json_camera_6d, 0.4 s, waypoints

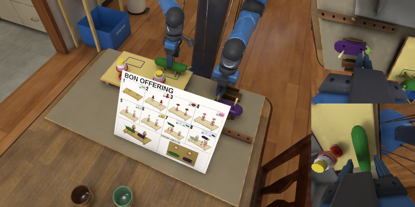R 82 -213 1060, 3 61 79, 44 -72 54, 64. L 277 -48 951, 0 66 75, -90 -33 28, 7. Base. Camera 1595, -3 -60 -80
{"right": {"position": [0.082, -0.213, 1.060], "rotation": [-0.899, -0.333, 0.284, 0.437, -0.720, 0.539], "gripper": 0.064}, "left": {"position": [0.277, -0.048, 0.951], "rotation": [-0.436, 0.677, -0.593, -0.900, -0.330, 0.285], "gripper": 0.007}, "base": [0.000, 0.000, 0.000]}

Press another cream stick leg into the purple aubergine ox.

{"right": {"position": [0.083, -0.213, 1.060], "rotation": [-0.899, -0.333, 0.285, 0.437, -0.721, 0.538], "gripper": 0.064}, "left": {"position": [0.285, -0.033, 0.963], "rotation": [-0.436, 0.671, -0.600, -0.900, -0.330, 0.284], "gripper": 0.000}, "base": [0.000, 0.000, 0.000]}
